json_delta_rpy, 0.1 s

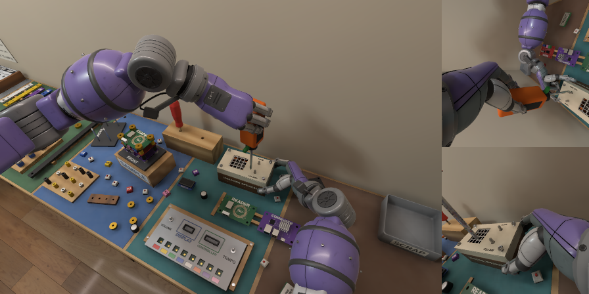R 592 -84 37, -8 80 -59, 100 10 0, 74, tips 15 3 125, 24 92 126, 6 91 126, -10 43 55. L 550 -45 278, 68 -15 -72, 27 96 5, 36, tips 18 -25 128, 22 -77 129, 2 -75 131, -16 -73 126. Base. Camera 182 -197 630, 58 36 -74, 45 -89 -7

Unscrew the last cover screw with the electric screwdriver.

{"right": {"grip": 0.61}, "left": {"position": {"x": 0.0, "y": 17.0, "z": -0.2}, "grip": 0.22}}
